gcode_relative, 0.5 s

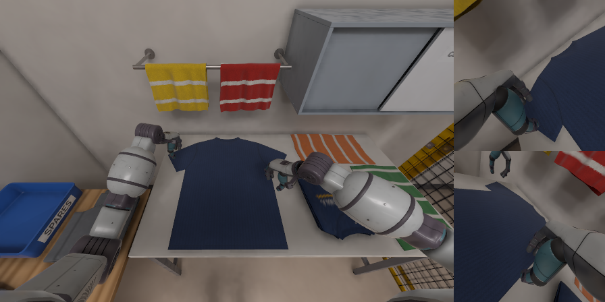R 538 -222 120, 0 0 -100, 90 44 0, 47, tips 22 23 153, 30 91 155, 6 91 154. L 748 286 106, -1 0 -100, -99 13 1, 47, tips 22 -23 153, 30 -91 155, 6 -91 154. Base. Head 0 46. Camera 117 0 764, 69 0 -72, 0 -100 0

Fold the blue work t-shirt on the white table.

T1 G91 G1 X-51.4 Y90.3 Z0.1 A0.0 B-0.1 C5.8 S45.6
T1 M100 (thumb) 0.0 0.2 0.0
T1 M100 (index) -0.1 0.7 -0.3
T1 M100 (middle) -0.5 0.3 -0.1
T2 G91 G1 X17.1 Y13.8 Z-7.3 A0.1 B0.1 C-2.9 S45.5
T2 M100 (thumb) 0.0 -0.2 0.0
T2 M100 (index) 0.0 -0.7 -0.3
T2 M100 (middle) -0.5 -0.3 -0.1
